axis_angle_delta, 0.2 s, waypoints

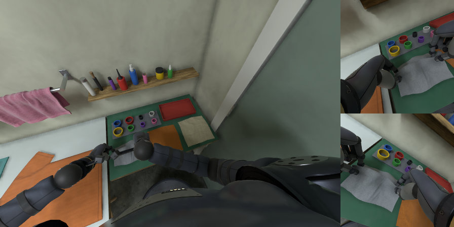R 377 96 52, -2 14 -99, 100 9 0, 0, tips 13 49 121, 16 61 124, 6 45 62, -10 43 55, -22 42 51. L 366 229 43, 3 -36 -93, -100 -9 0, 0, tips 16 -40 123, 16 -54 124, 6 -45 62, -10 -43 56, -22 -42 51. Base. Camera 121 -17 652, 58 -14 -81, -23 -97 0

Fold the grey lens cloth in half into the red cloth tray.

right position: 0.1 -0.3 2.7; rotation: -0.43 0.89 0.15 0.1; thumb: 0.3 0.8 -0.3; index: 0.1 -1.0 -0.3; middle: 0.0 0.0 0.0; ring: 0.0 0.1 0.0; little: 0.1 0.0 0.1
left position: 0.2 -0.3 2.3; thumb: 0.1 -1.0 -0.4; index: 0.2 1.1 -0.4; middle: 0.0 -0.1 -0.1; ring: 0.0 -0.1 -0.1; little: 0.0 0.0 0.0
base: 0.0 0.0 0.0
